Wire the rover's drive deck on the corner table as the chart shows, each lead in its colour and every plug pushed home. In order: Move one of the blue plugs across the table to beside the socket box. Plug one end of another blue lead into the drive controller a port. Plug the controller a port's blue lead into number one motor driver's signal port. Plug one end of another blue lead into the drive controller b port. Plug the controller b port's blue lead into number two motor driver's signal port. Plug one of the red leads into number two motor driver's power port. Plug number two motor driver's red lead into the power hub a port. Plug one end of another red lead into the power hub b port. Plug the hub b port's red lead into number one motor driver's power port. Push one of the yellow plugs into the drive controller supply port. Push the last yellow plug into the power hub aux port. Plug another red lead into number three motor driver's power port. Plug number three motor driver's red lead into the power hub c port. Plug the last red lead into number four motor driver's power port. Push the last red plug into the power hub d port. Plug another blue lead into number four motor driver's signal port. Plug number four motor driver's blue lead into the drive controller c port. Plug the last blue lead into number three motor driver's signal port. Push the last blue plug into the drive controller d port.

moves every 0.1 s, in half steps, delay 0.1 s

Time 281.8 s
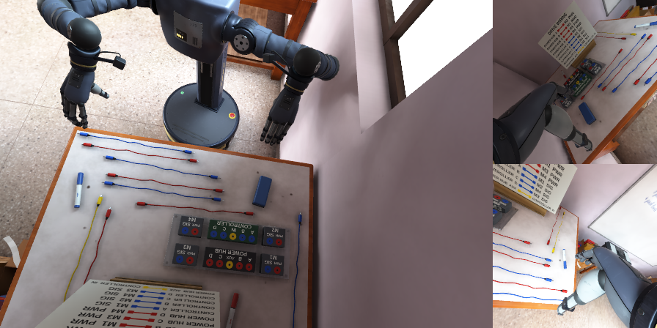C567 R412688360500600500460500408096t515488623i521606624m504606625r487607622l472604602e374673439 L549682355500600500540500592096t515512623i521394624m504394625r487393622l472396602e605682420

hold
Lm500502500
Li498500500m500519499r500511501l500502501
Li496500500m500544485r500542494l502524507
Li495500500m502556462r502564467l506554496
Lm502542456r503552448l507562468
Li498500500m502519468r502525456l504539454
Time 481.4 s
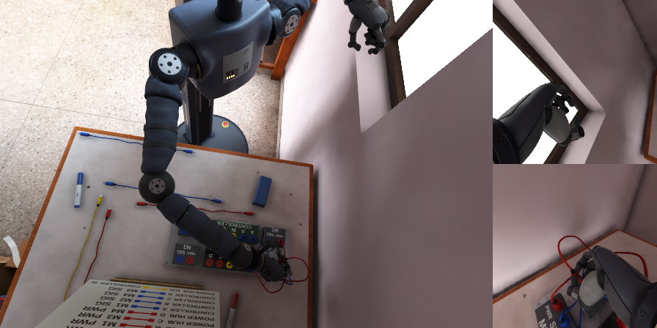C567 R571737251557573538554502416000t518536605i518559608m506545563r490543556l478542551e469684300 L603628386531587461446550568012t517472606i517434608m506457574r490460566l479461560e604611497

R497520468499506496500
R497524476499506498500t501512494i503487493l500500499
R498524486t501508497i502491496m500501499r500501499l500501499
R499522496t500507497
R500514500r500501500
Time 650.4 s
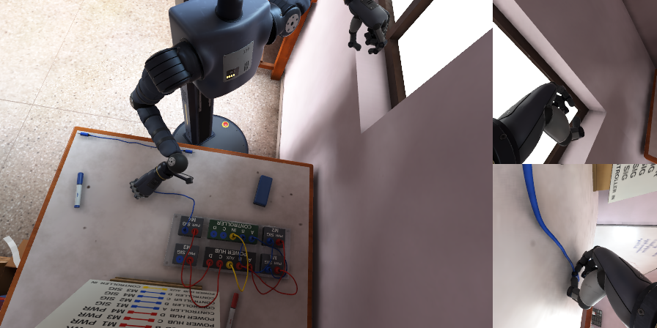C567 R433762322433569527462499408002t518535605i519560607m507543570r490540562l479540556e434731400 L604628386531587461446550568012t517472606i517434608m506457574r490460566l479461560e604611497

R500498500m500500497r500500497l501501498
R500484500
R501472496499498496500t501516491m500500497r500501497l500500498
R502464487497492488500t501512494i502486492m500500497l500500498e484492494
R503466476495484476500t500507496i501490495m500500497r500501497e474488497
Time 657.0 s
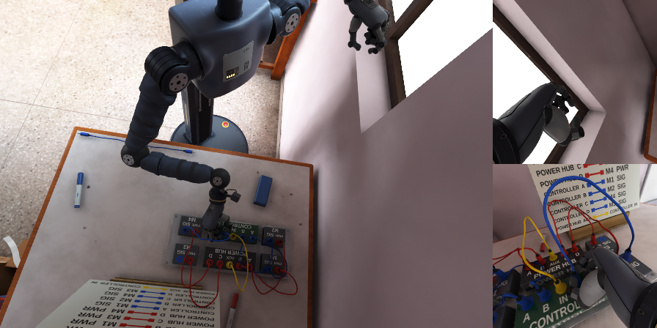C567 R518748273549571450429499429003t519534607i519558608m507546562r490543555l478542551e437724340 L603628386531587461446550568012t517472606i517434608m506457574r490460566l479461560e604611497

R501516504
R504516505
R503514503
R502512501
hold
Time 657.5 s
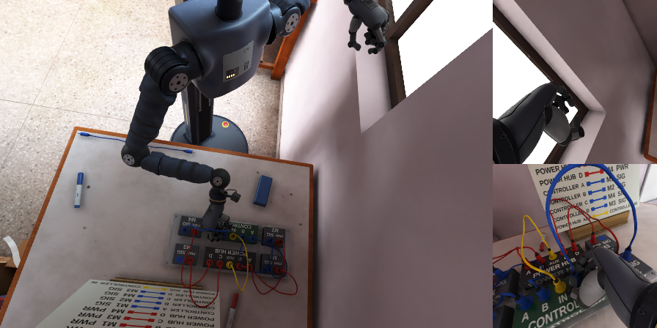C567 R519749273549571450429499429003t520534607i519558608m507546562r490543555l478542551e437725340 L603628386531587461446550568012t517472606i517434608m506457574r490460566l479461560e604611497

R501510502
hold
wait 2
Rt499516491i503484491
R498508501t499507497i501493497
R498506501t500499500i500501500
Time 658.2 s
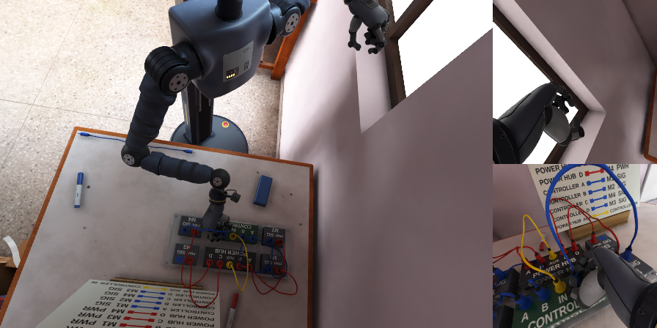C567 R518749273549571450429499429003t519534607i518558608m507546562r490543555l478542551e437725340 L603628386531587461446550568012t517472606i517434608m506457574r490460566l479461560e604611497

R499504502t500498500i500502500
R499492502500500500500t500496500i500503500e496494493
R497474503t500496500i500504500
R485454513t499496500i499506500m500499504r500498504l501499503
R474438526m500499506
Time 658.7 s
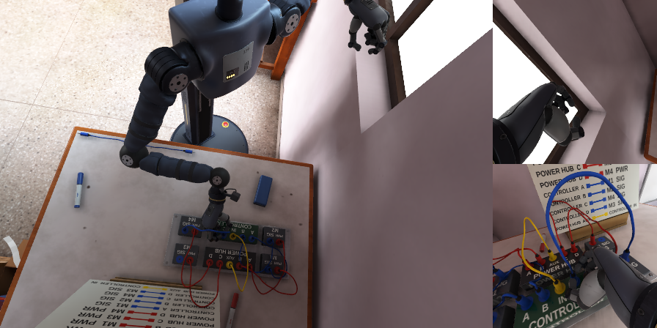C567 R517745275549571450429499429010t519530607i518563608m507545563r490543556l478541551e435723339 L604628386531587461446550568012t517472606i517434608m506457574r490460566l479461560e604611497

R466418535t498498500r500498507l501498506e468476491
R465408537m499500506r500500504l500499504e471472486
R482436530506494500500m499500505r500500504l500500503
R502474522515486500500m500499505r500500502l500500502
R519492524525476499500r500500502
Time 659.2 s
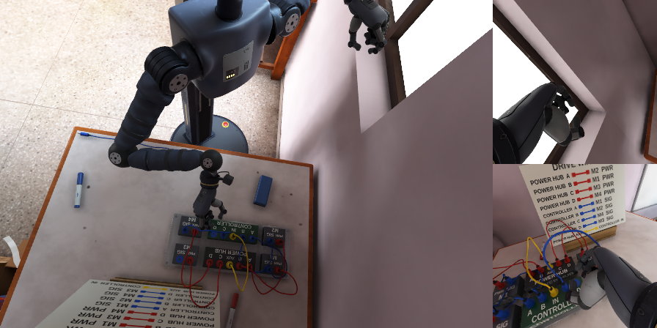C567 R512728283552574456433503426013t517528607i517566608m506544572r490541563l478540557e429718336 L603628386531587461446550568012t517472606i517434608m506457574r490460566l479461560e604611497

R524490533532468501500r500500502
R519488538535460505500m500500501l501500501
R511488536531456508500r500499501
R493490533526452511500r500499501e457448481
R473490531520448513500
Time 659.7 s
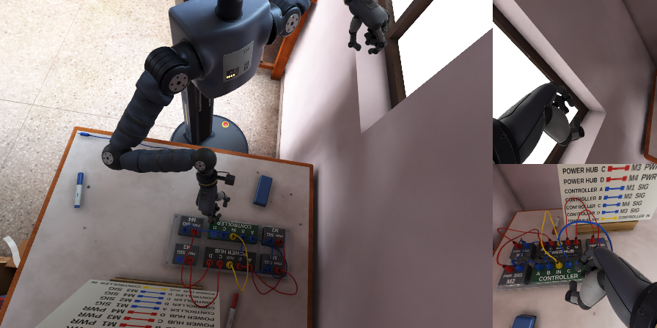C567 R515726294555583498462523410012t517528607i517566608m506543574r490540566l479539559e424710332 L604628386531587461446550568012t517472606i517434608m506457574r490460566l479461560e604611497

R453492526513444515500
R442492521505444517500
R435492519499444517500e428426531
R435494519497442518500e443462548
R434496517492442517500
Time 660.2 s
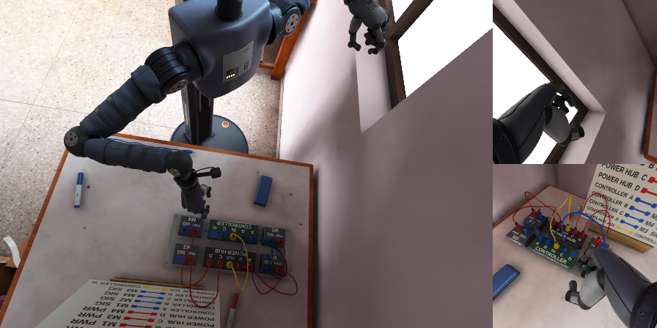C567 R499724301535590526507525403012t517528607i517566608m506543574r490540566l479539559e405692338 L603628386531587461446550568012t517472606i517434608m506457574r490460566l479461560e604611497

R432496511490444517500
R432498509486446517500
R435500506484446515500
R436504502482446516500
R437506499479448514500
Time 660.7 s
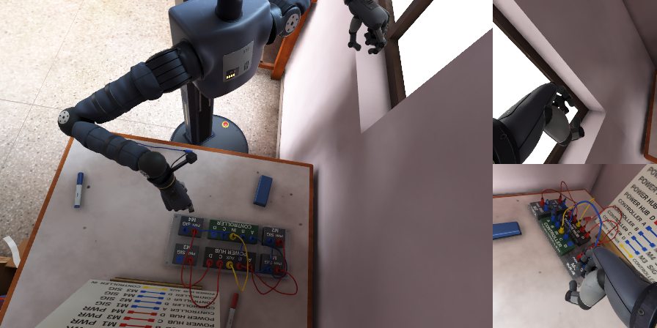C567 R481724303508597524551517415012t517528607i517566608m506543574r490540566l479539559e398695354 L603628386531587461446550568012t517472606i517434608m506457574r490460566l479461560e604611497

R439506499476448511500
R442506500476448509500
R442508502475450507500
R445508504474450505500
R452510508474450503500e508528562
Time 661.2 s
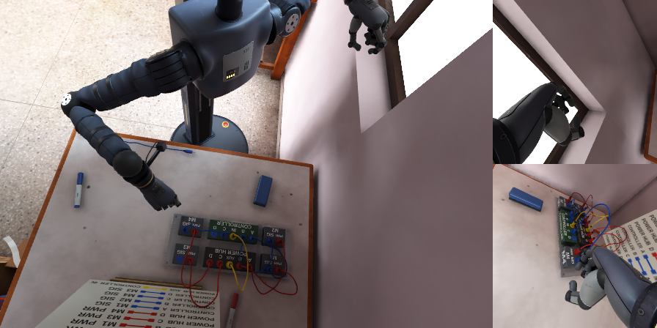C567 R465726303495600502583505445012t517528607i517566608m506543574r490540566l479539559e396698371 L603628386531587461446550568012t517472606i517434608m506457574r490460566l479461560e604611497

R460512514476450503500e514534556
R471514521476450503500
R479514527475450501500
R486514531475450499500e516518554
R491516534476452497500e530536552
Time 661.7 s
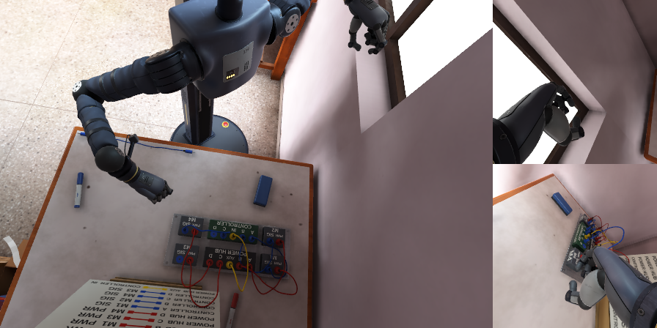C567 R457729308499597477599498487012t517528607i517566608m506543574r490540566l479539559e400704386 L603628386531587461446550568012t517472606i517434608m506457574r490460566l479461560e604611497

R494518535476452495500e530534547
R494518537477452494500e522518546
R492518538479452492500
R493518540478452490500
R498518544480450489500
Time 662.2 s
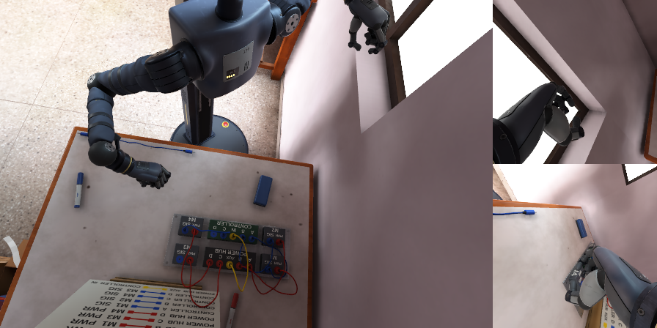C567 R456734317520590460595493531012t517528607i517566608m506543574r490540566l479539559e406709398 L603628386531587461446550568012t517472606i517434608m506457574r490460566l479461560e604611497

R506518550482450489500
R519518559482450489500
R533518572483450490500
R545518585483450490500
R556520594485450490500
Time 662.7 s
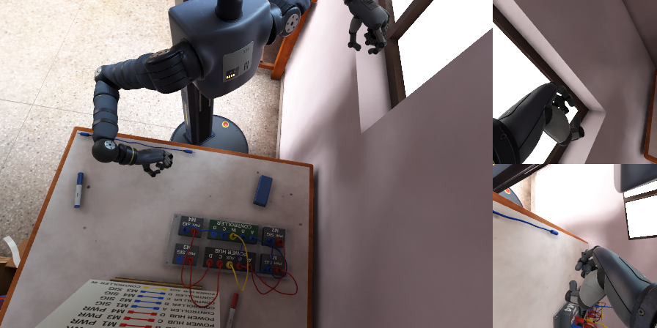C567 R464738335547579461570493571012t517528607i517566608m506543574r490540566l479539559e410710408 L603628386531587461446550568012t517472606i517434608m506457574r490460566l479461560e604611497

R563520601485450492500
R564520598485452492500e508482541
R556526584487458491500e503482530
R542532565491468492500
R523538537496480495500
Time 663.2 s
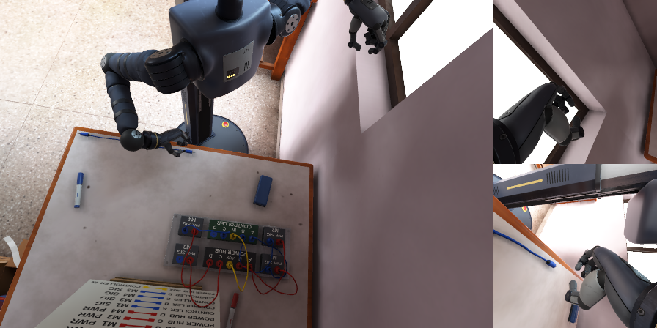C567 R480744358566570474537500593012t517528607i517566608m506543574r490540566l479539559e413707419 L604628386531587461446550568012t517472606i517434608m506457574r490460566l479461560e604611497

R508540514
R501526502
hold
hold
hold
R502520499
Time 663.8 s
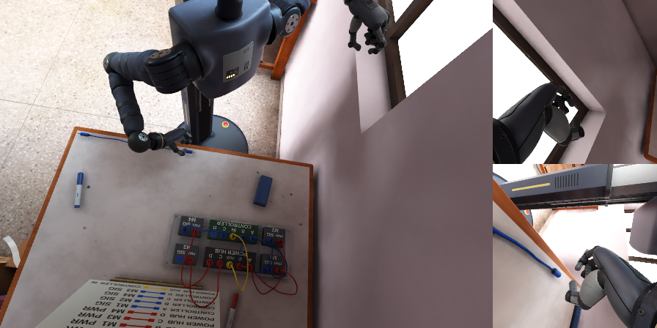C567 R481750360568570476533500594012t517528607i517566608m506543574r490540566l479539559e414707419 L603628386531587461446550568012t517472606i517434608m506457574r490460566l479461560e604611497

R502540499
R502546499
R502540499
R501530502
R500520500e494498495
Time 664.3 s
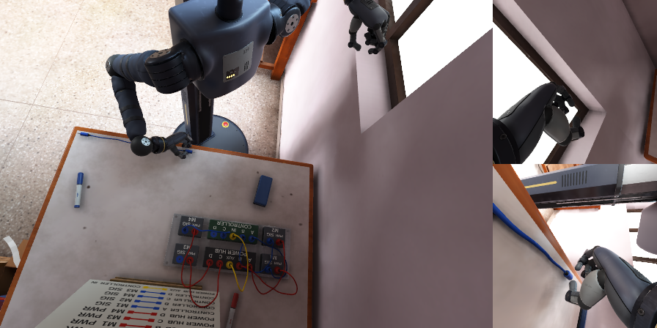C567 R481759360568570476534500594012t517528607i517566608m506543574r490540566l479539559e416710418 L603628386531587461446550568012t517472606i517434608m506457574r490460566l479461560e604611497

R500514500e485490490
R500510500e483490490
Re490494495
R498504501
hold
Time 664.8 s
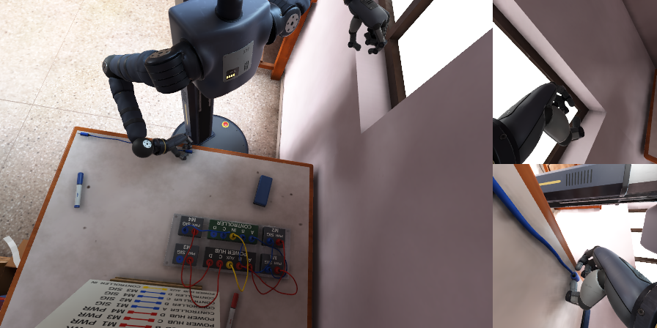C567 R481762360568570476533500594012t517528606i517566608m506543574r490540566l479539559e414708417 L603628386531587461446550568012t517472606i517434608m506457574r490460566l479461560e604611497

hold
R498506501t501504500i500496500
Rt501505500i501495500
hold
Ri501495500
Ri501495500
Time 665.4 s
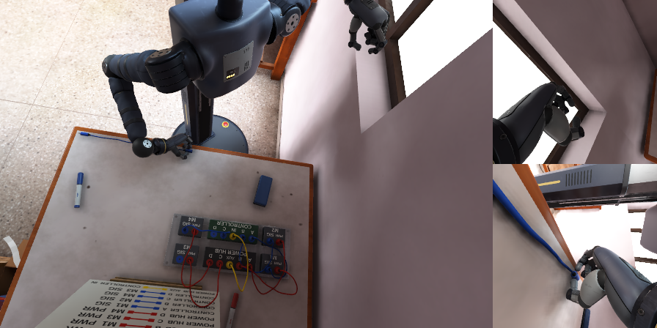C567 R482762361568570476533500594007t517532606i518564608m506543574r490540566l479539559e413708417 L604628386531587461446550568012t517472606i517434608m506457574r490460566l479461560e604611497

hold
Rt501502500i501495500
Ri501495500
Rt500503500
Rt500500501i500495500
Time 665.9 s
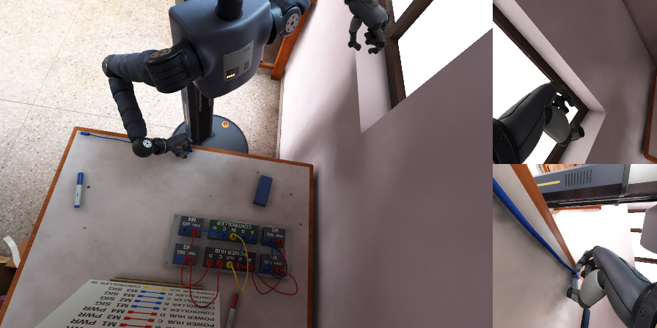C567 R482761361568570476533499594004t517533606i518562608m506543574r490540566l479539559e413708417 L604628386531587461446550568012t517472606i517434608m506457574r490460566l479461560e604611497

Rt501504498i501494497m500500499r500500499
Rt502510494i503488493m500500497r500500497l500500498
Rt503516490i504483489
Rm500500497r500500497l501500497
Rt500508496i501490496m500500499r500500499l500500499
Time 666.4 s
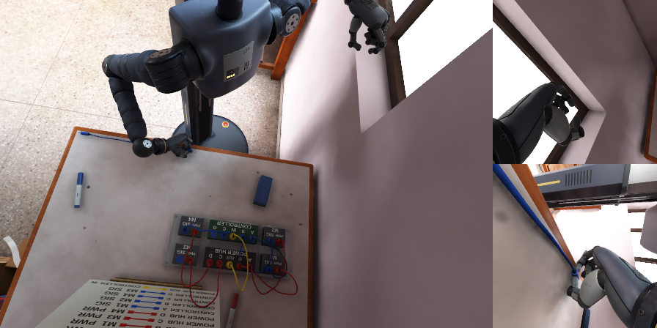C567 R482762361568570476533499594002t518536605i519561607m506543572r490540564l479540558e413708417 L604628386531587461446550568012t517472606i517434608m506457574r490460566l479461560e604611497

R499500498t500501500i501499500m500500501r500500501l500500501
R500498500t500498501i500501500m500500502r500500502
Rt500497501i500503500
Rt500497501l500500501
hold
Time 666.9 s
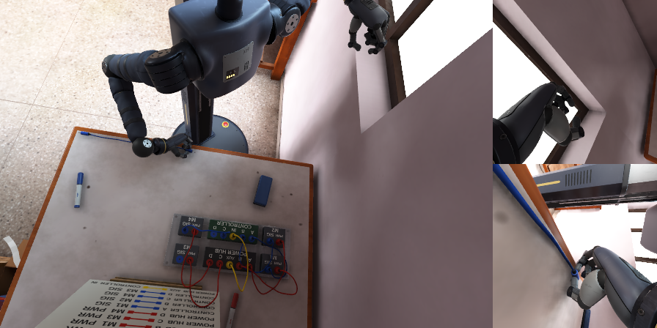C567 R482761361567570476534500594004t518534606i518563607m506543572r490540564l479539558e413708417 L603628386531587461446550568012t517472606i517434608m506457574r490460566l479461560e604611497

R498500501t500499500
R496500501t500500499
R494500502t500500499
R494500502t500499500m500500501r500500501
R496502501t500498501i500501500l500500501
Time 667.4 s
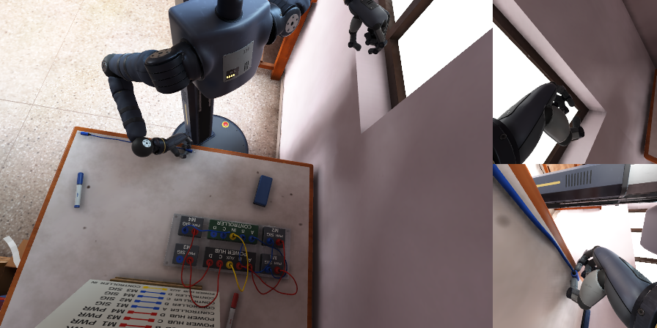C567 R481761361568570476534500594006t518533605i518564607m506543572r490540564l479539558e413708417 L603628386531587461446550568012t517472606i517434608m506457574r490460566l479461560e604611497

R498504501t500497501m500500501
R500504500m500500501
R500504500i499501501
Rt500498501
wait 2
R500506500t501504501i501496501r500500501
hold
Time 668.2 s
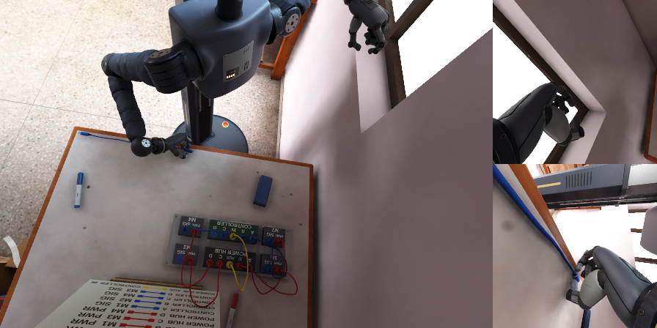C567 R480762361568570476534500594008t517530606i518563607m507543574r490540566l478539559e413707417 L604628386531587461446550568012t517472606i517434608m506457574r490460566l479461560e604611497

hold
Rt501503500i501495500
Ri500495500
hold
Rt501501498i500497498r500500499
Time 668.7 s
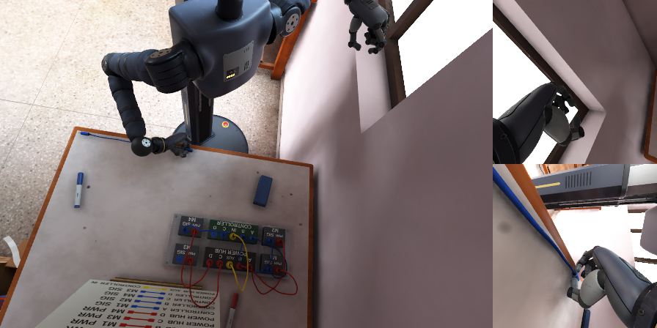C567 R480761362568570476533499594003t517534607i518560608m507543574r490540566l478539559e413707418 L604628386531587461446550568012t517472606i517434608m506457574r490460566l479461560e604611497

Rt502508495i502491495m500500497r500500497l501500498
Rt502515491i503485491
Rt502515492i503484491m500500497r500500497l501500497
Rt502516492i503483491m500500497r500500497
Rm500500497l500500498
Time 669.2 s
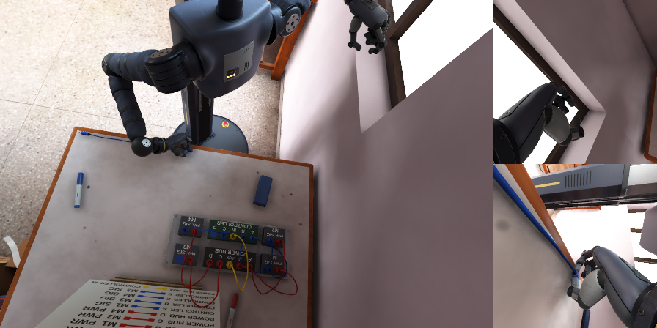C567 R481761362568570476534499594002t517535605i520560607m507543571r491540563l479540557e413707417 L604628386531587461446550568012t517472606i517434608m506457574r490460566l479461560e604611497

Rm500500497r500500497l500500498
Rm500500497r500500497l500500498
hold
R499500496m500500497r500501497l500501498
R499486496
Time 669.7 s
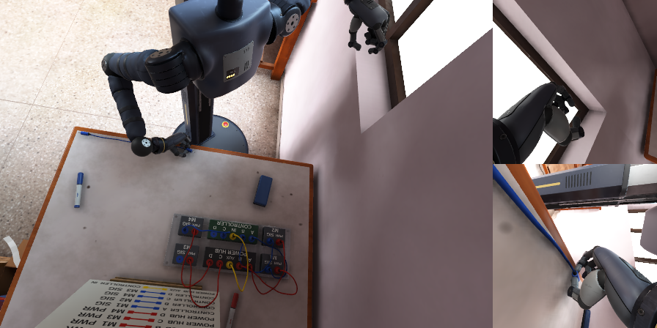C567 R480761361567570476534500594002t517535606i518560608m507543566r491540559l479540554e413707418 L604628386531587461446550568012t517472606i517434608m506457574r490460566l479461560e604611497

R501470489502504499500
R503460476506510500500t502512493i503486492m500501498r499501499l500501498
R503458453512522505500t501508496i502491495m500501498r499501498
R504458428521534506500t501506497i502492496
R502460412525542507500m500501499r500501499l500501499
